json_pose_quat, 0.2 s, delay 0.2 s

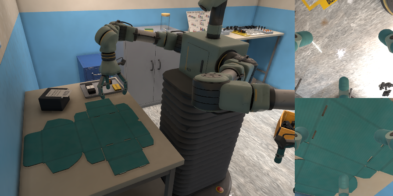R 510 -56 157, -1 7 -100, -1 100 7, 100, tips 0 -62 147, 48 28 147, -48 28 147. L 164 588 142, 0 0 -100, 0 -100 0, 101, tips 0 62 147, 49 -28 147, -49 -28 147. Base. Camera 726 757 602, -38 -78 -50, -91 42 3
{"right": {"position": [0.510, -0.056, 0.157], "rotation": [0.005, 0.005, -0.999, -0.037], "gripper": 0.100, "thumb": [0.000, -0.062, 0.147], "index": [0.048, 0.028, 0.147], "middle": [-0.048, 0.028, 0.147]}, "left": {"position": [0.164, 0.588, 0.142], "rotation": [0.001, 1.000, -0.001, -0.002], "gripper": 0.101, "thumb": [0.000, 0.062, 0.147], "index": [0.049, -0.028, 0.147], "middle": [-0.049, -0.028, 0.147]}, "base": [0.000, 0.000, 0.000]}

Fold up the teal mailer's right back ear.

{"right": {"position": [0.585, -0.120, 0.131], "rotation": [0.003, 0.004, -0.998, -0.058], "gripper": 0.103, "thumb": [0.000, -0.059, 0.147], "index": [0.051, 0.030, 0.147], "middle": [-0.052, 0.030, 0.147]}, "left": {"rotation": [0.000, 1.000, -0.001, -0.002], "gripper": 0.104, "thumb": [0.000, 0.060, 0.147], "index": [0.052, -0.030, 0.146], "middle": [-0.052, -0.030, 0.146]}}
